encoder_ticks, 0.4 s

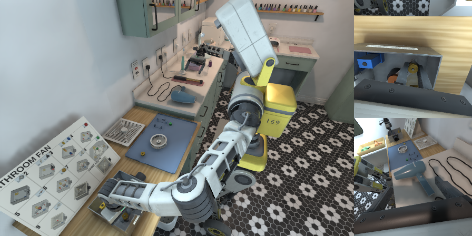R joints 72 72 -69 50 -42 100 -98, 442 -464 241, 14 81 -57, 98 -17 0, 110. L joints 93 77 -120 78 -83 64 166, 391 532 50, 0 0 -100, 22 98 0, 24. Torso joints 458. Base. Camera 101 685 773, 29 -71 -64, -93 -38 0
2871,2871,1259,2617,1566,3191,932,110,3105,2925,680,2936,1102,2771,3941,24,458,0,0,2048

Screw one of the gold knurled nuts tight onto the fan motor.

2871,2871,1259,2617,1567,3191,932,110,3098,2927,689,2939,1097,2772,3807,16,458,0,0,2048
